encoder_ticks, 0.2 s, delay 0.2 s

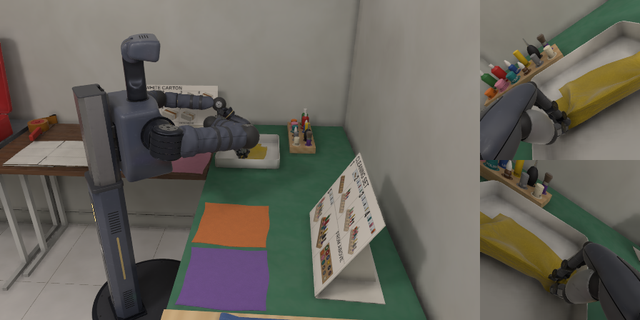R joints 80 -3 -100 90 -141 104 -51, 522 77 40, 20 3 -98, 82 -55 15, 0, tips 14 37 126, 25 49 125, 7 54 126, -10 43 56, -22 42 50. L joints 67 54 -75 85 92 -40 -10, 628 236 40, 5 -20 -98, -82 56 -15, 0, tips 13 -41 124, 22 -45 124, 6 -53 126, -10 -43 56, -22 -42 51. Torso joints 606. Base. Camera -289 -1351 842, 44 78 -45, 87 -49 -1
2958,2019,913,3076,448,3232,1467,0,14,37,126,25,49,125,7,54,126,-10,43,56,-22,42,50,2805,2661,1194,3012,3094,1593,1933,0,13,-41,124,22,-45,124,6,-53,126,-10,-43,56,-22,-42,51,606,0,0,2048

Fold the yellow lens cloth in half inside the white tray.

2951,2013,907,3078,439,3240,1477,0,16,61,117,22,41,122,6,43,121,-11,43,56,-22,42,50,2793,2674,1195,3024,3094,1609,1927,0,17,-59,117,21,-39,121,5,-44,121,-10,-43,56,-21,-41,51,606,0,0,2048
